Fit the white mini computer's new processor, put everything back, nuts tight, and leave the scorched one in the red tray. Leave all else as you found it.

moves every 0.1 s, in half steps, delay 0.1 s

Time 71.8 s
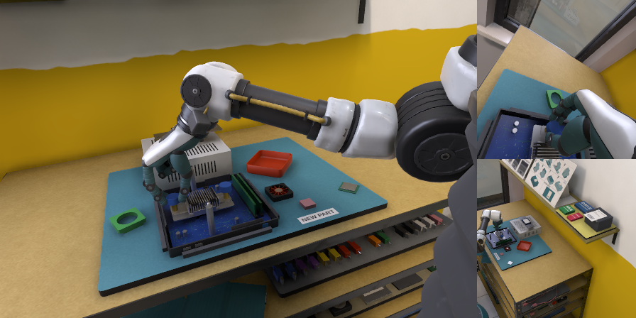C525 R463575365500600501400501492017t516529625i524561625m506561625r490542556l478542551e558537332

R500498500497382499500
R500498500499382498500
R500496500499382498500
R500496500499394498500t498514496
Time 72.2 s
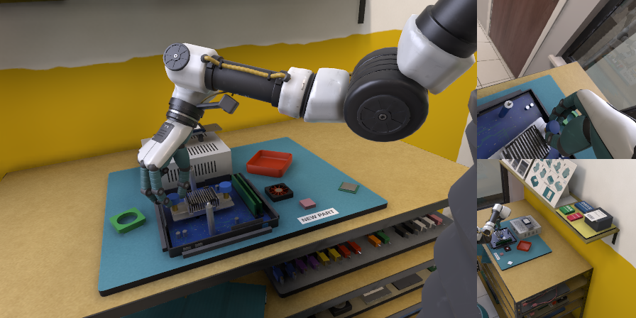C525 R464575365500600501437501423017t517529625i524561625m507561625r490543556l478542551e546528344

R500496500499406498500
R500496500499418498500
R499496498499446498500t496513496i499492497
hold
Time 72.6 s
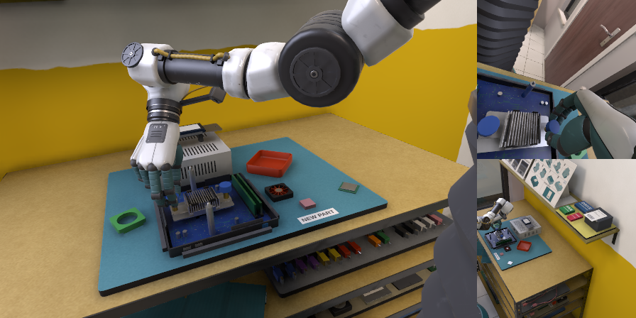C525 R464575365499600500493500400017t517529624i524562626m507561625r490543556l478542551e526515344

R501496497501494497500
hold
R499496498
hold
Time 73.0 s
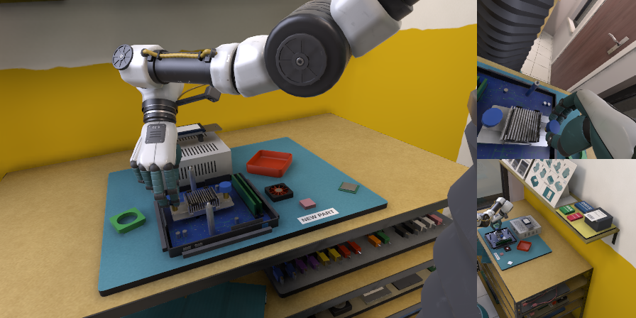C525 R464575365500600500499500400017t516529624i524561625m507562625r490543556l478542551e521511343

hold
R499496498500504500500t498507498i499496499m500496498
R499496498500510500500t500501500i500499500m500499500
R499496498499522498500t500498500i500502500m500502500
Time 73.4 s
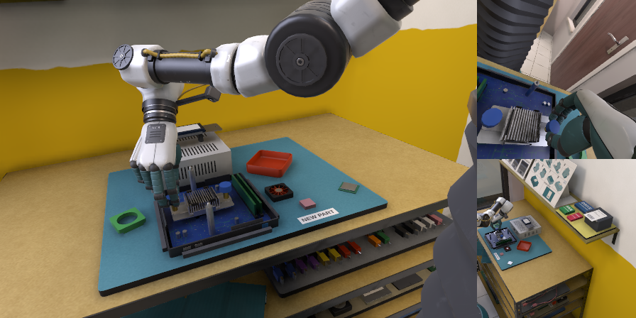C525 R464575365500600500497500400018t516529624i524562625m507562625r490543556l478542551e522511343

R499496498499538498500t500496500i500504500m500504500
R502496499499564498500t499495500i499506500m500507500r500499502l500499501
R503496498502588499500i499506500m500505500r500498504l500499503
R505496497500602500500t499499500i499503500r500499503
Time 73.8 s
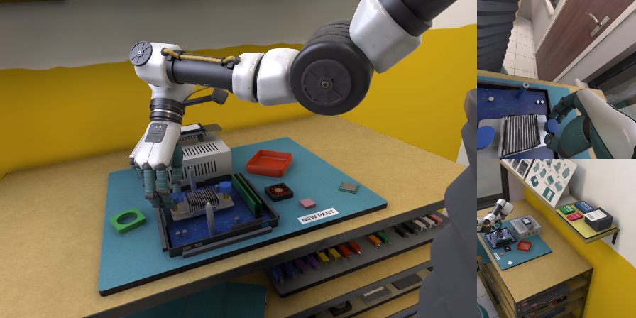C525 R463575366500600500466500406028t516524624i524567626m507568626r490542557l478541552e530518345

R504496495500608500500t499501500r500499506l501499506
R503496496498612501500
R500498496500612500500r500499504l500500503
R501498497500614500500r500500502l500500502
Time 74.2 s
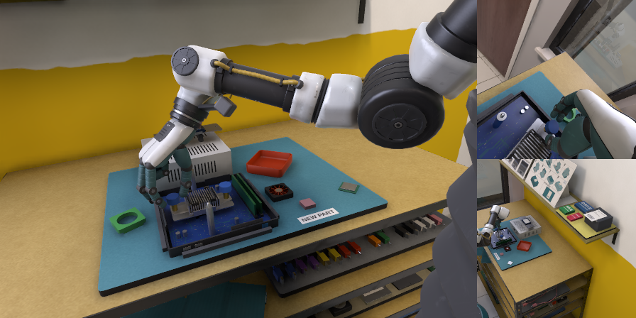C525 R463575366500600500411500454029t515525624i523569625m507569626r490541563l479540558e551530343

R501498497500612500500r500500502
R502498499501614502500
R500498500503612501500l501499501
R500500500502612499500
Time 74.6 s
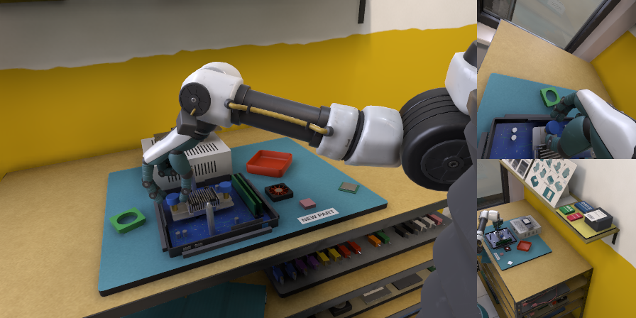C525 R464575366500600499404500528029t515525624i523569625m507569626r490540565l478540559e558538328

R499498498501614497500
R499498498501614497500
R501498497503612496500
R501498497503612496500
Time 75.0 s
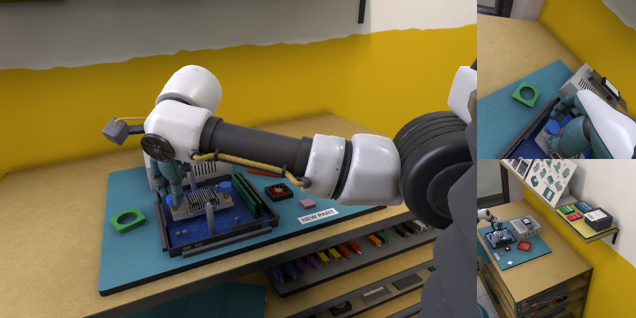C525 R463575366499600499451501587029t515525624i523569625m507569626r490540566l479539560e549539312

R501498497501612497500
R501498497501612497500
R501496497501614497500
R502494499501614497500
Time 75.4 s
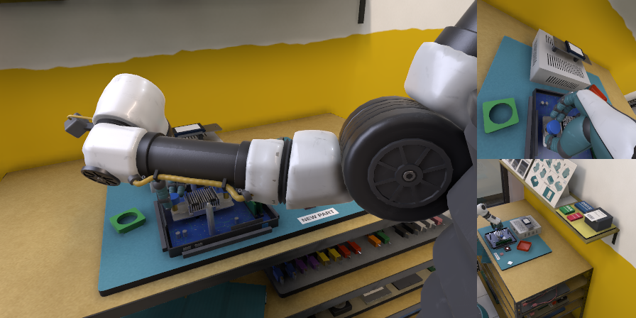C525 R463575366499600499525501597029t515525624i523569625m507569625r490540566l479539560e534533309

R502494499501610497500m499500500
R503494498501578497500
R505494497502536499500
R505496497500508500500
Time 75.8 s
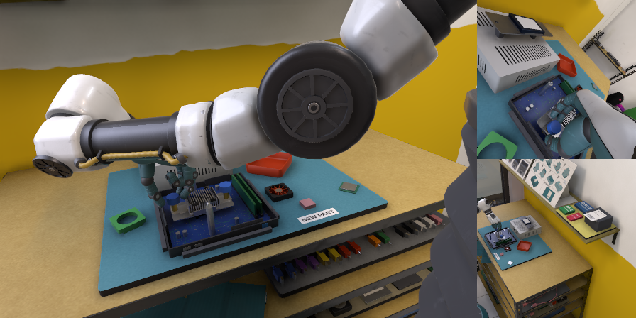C525 R463575366501600500577500564028t515525624i523569625m506567625r490540566l479539560e517519315

Rm500502501
R501496497500500500500
R501498497m500503501
hold
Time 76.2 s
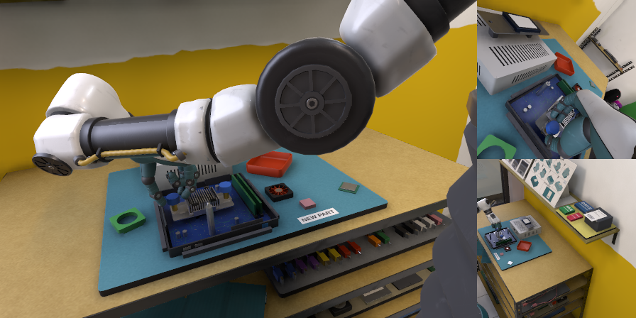C525 R464574366500600500578500563028t515525624i523569625m506568625r490540566l479539560e516519316

hold
Rt500504500i500496500m501498500
Rt500505500i500495500m501496500
R501498497t500505500i500495500m500495500
Rt500500499i500495500m500495500
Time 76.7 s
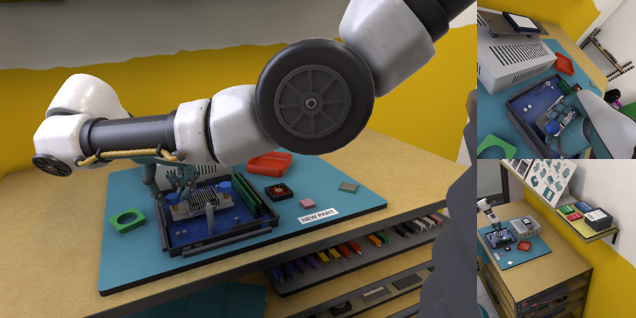C525 R464575366500600500578500563024t515527625i523566626m507566625r490540566l479539560e516519316

Rt500499500i500495500m500495500
Rt500502500i500499500m500499500
Rt501508499i500498499m500498499r500500499l500500499
Rt501514496i499496498m499496497r500500497l500500497
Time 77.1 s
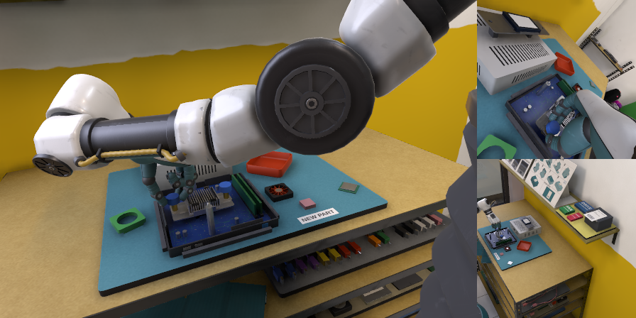C525 R464575366500600500578500563020t515527625i524562626m507563626r490540566l479539560e516519316

R499496498500498500500t501516496i499493498m499494497l501500497
R500496500500464500500t501514496i499493498m500493497r500500497
R502496499500420500500t502512497m500493498r500500497l501501497
R502496499501392502500
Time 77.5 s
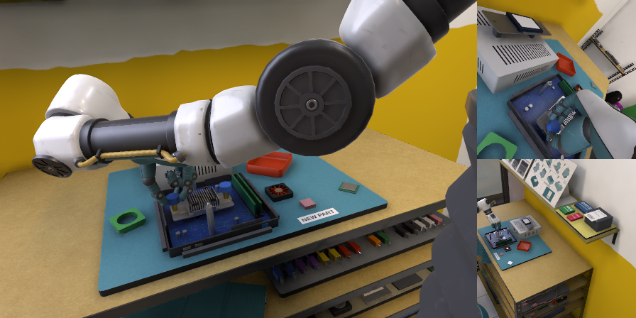C525 R463575366501600500573500569017t514530624i524562625m506563625r490540563l479539557e517520315

R502496499501384502500t502514496i499493498m500492497r500500497l500500498
R500496500500382500500m500493497r500501497l500500498
R500496500502382499500l500500498
R500496500503384501500r500501498l500501498
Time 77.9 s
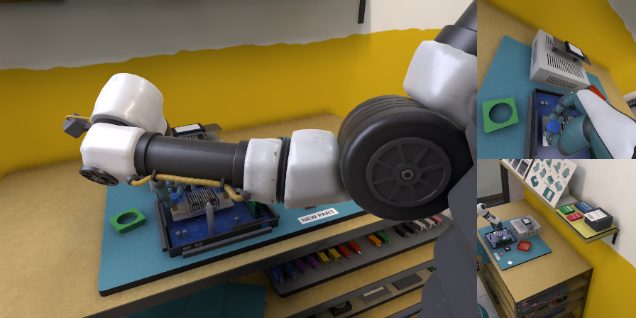C525 R463575366501600499505501600017t515530624i524562625m506562625r490540559l479539554e535534309

R500496500501384502500
R500496500501384502500m500494498r499501498l500501499
R499496498500384500500
R499496498500382500500
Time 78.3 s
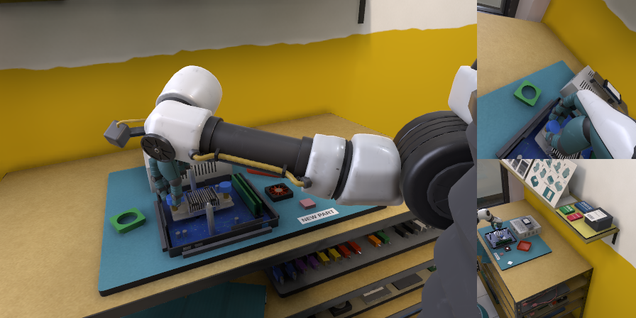C525 R464575366501600500432501573017t516529624i524561625m506562625r490541557l479540552e551539314

R499496498498380501500t500515496r500502499l500501499
R499496498498382501500
R499496498498384501500
R499496498497382499500
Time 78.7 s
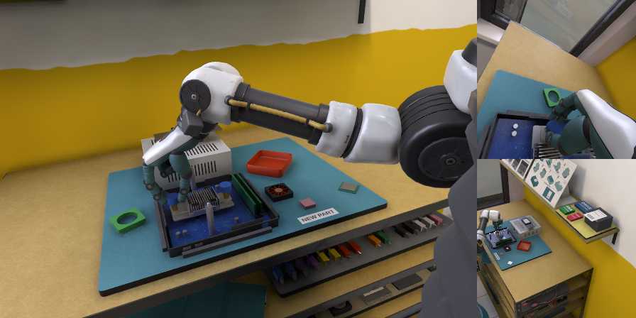C525 R464575365501600501400501501017t516529624i524561625m506562625r490543556l478542551e558537332

R499496498497382499500
R499496498497382499500
R499496498497384499500
R499496498497394499500
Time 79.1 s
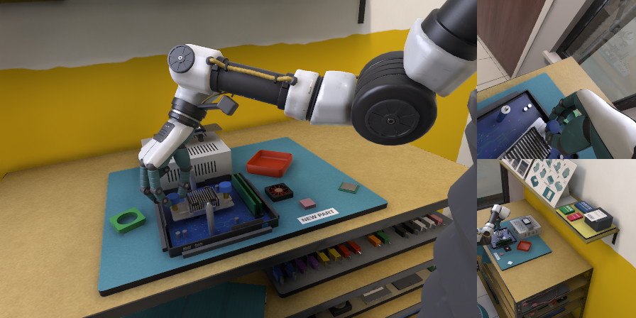C525 R464575365500600501429501429017t516530624i524562625m506562625r490543556l478542551e546527344

R499496498499406498500t498514496
R499496498499418498500
R500496496499444498500
hold
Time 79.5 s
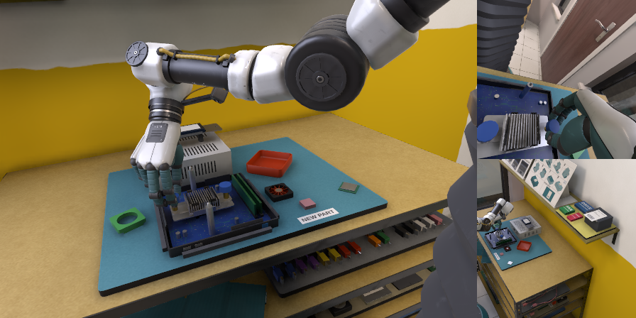C525 R464575366500600500487500401017t517530624i524562626m506562625r490543556l478542551e525514344

hold
hold
R500496496500504500500t498508498i499496499m500497499
R500496496500510500500t500501500i500499500m500499500
